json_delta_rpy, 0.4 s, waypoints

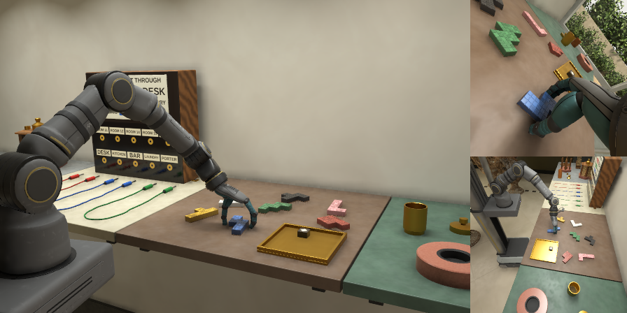R 506 -277 872, 0 0 -100, -3 -100 0, 65, tips 13 1 104, 20 78 105, 5 78 105. Base. Camera -571 -601 1302, 93 28 -21, 29 -96 -3

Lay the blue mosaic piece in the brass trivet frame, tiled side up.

{"arm": {"position": {"x": 0.5, "y": -0.6, "z": 4.7}, "rotation": {"roll": 0.4, "pitch": 0.3, "yaw": -0.5}, "grip": 0.63, "thumb": {"thumb_x": 0.0, "thumb_y": 11.4, "thumb_z": 0.0}, "index": {"index_x": 0.0, "index_y": -5.6, "index_z": 0.0}, "middle": {"middle_x": 0.0, "middle_y": -6.7, "middle_z": 0.1}}}
